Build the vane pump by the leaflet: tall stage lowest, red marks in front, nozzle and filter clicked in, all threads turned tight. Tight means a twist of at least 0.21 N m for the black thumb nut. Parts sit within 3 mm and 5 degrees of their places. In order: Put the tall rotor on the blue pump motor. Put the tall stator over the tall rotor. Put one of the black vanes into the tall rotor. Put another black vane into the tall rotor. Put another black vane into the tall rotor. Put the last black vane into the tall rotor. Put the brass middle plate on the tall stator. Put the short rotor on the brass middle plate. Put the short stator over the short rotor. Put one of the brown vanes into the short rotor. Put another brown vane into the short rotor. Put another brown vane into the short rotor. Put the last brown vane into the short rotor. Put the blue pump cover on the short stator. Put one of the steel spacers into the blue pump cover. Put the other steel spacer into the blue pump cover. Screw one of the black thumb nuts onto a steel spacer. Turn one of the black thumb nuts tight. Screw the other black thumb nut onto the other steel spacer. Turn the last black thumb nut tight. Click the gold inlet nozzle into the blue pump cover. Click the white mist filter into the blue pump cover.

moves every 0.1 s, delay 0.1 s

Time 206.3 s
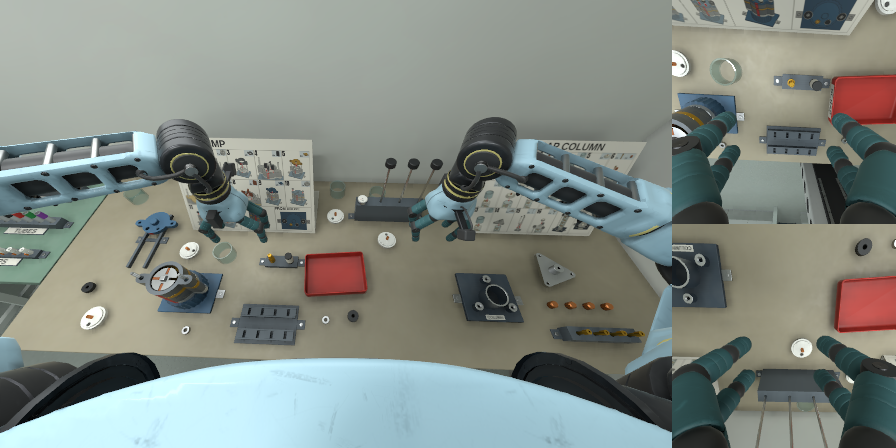C557 R554604319500600500400500501060t519462631i519538631m481538631r481462631e616557275 L447604318499600501600501501088t518552631i519448631m481447631r481552631e383538276 E500557

B513492489
hold
hold
hold
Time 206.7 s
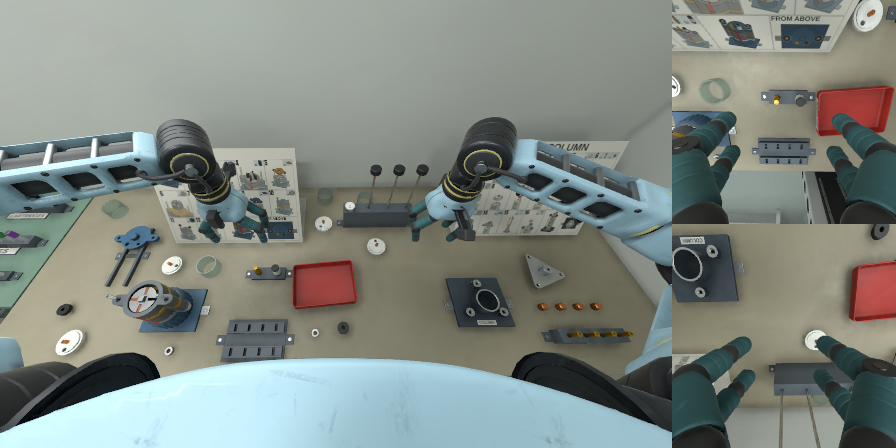C557 R554604319500600500400500501060t519462631i519538631m481538631r481462631e616557275 L447604318499600500600501501088t518552631i519448631m481447631r481552631e383538276 E500557

hold
hold
hold
hold
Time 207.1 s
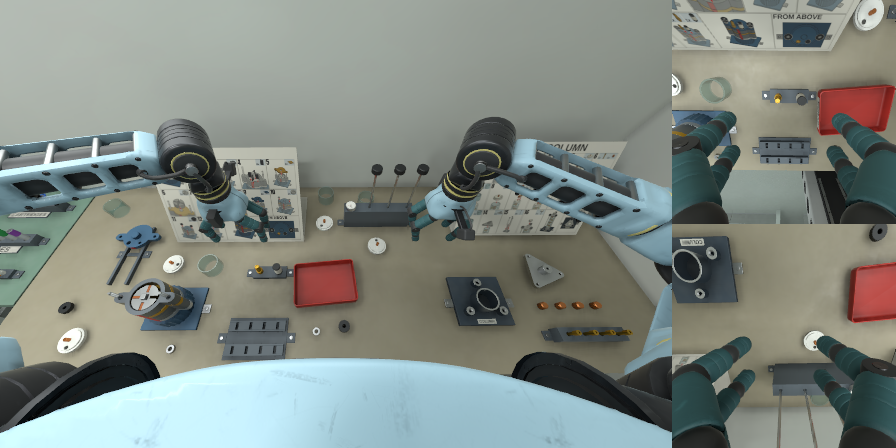C556 R555604319501600500400501501060t519462631i519538631m481538631r481462631e617557276 L447604319499600501600501501088t518552631i519448631m481447631r481552631e384538278 E500557

hold
hold
hold
hold
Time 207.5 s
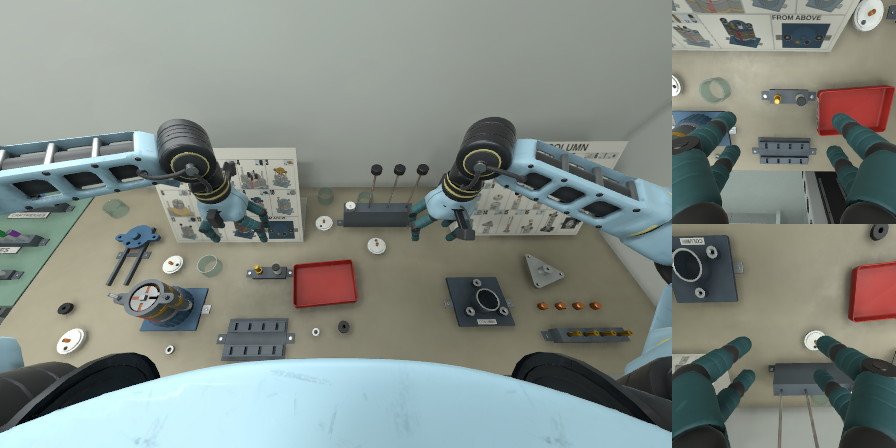C556 R554604319501600500400501501060t519462631i519538631m481538631r481462631e617557276 L447604319499600501600501501088t518552631i519448631m481447631r481552631e384538277 E500557

R502495507500495500500t500496500i500503500m500503500r500496500 L500496507
R504490515500489500500t500484500i500515500m500515500r500484500 L500492516500501500500
R507484526500479500500t500484500i500516500m500516500r500484500 L499485530500502500500
R509479534500470500500 L499480542500503500500
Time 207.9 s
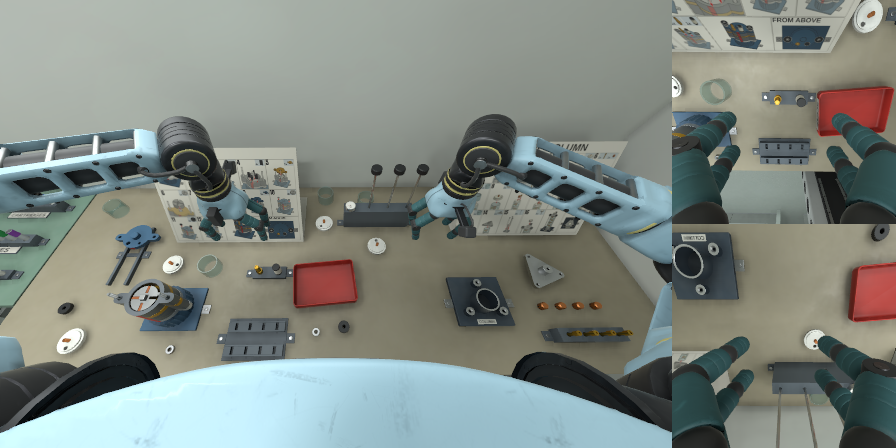C556 R555603321501600500400501497067t519458631i519541631m481541631r481459632e616557277 L447604320499600501600501500088t518552631i519448631m481447631r481552631e384537278 E500557

R510477539500462500500 L499476552500504500500
R511475540500458500500 L499473558500504500500
R510476539501456500500 L499471561500505500500
R510476538501455500500 L499470561501505500500e532488529
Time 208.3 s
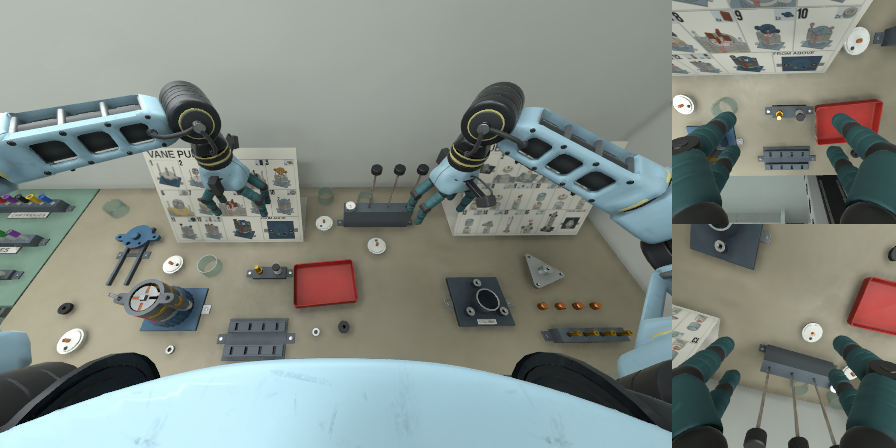C556 R558597332500600499407500464091t519446631i519554631m481554631r481447631e613555281 L447597334499600500600501497088t518552631i519448631m481447631r481552631e390535284 E500557

R510477537501455500500 L499470562501505499500
R510477536501455500500 L499470562501505499500
R510478536501454500500 L499470560501505500500
R510479537501454500500 L498472557501504500500
